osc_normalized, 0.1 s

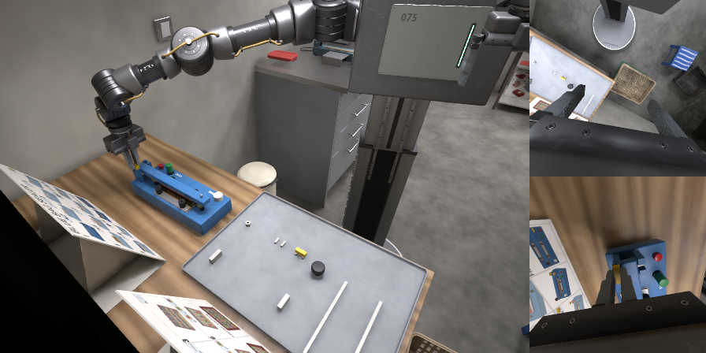R 366 -809 126, 1 0 -100, -95 32 -1, 11. L 295 113 466, 0 0 -100, 0 100 0, 110. Camera 991 -151 714, -73 -24 -64, -30 95 -2

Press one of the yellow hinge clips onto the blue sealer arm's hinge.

[0.000, 0.000, -0.013, 0.000, 0.005, 0.000, 0.99, 0.000, 0.000, 0.000, 0.000, 0.000, 0.000, -1.00]
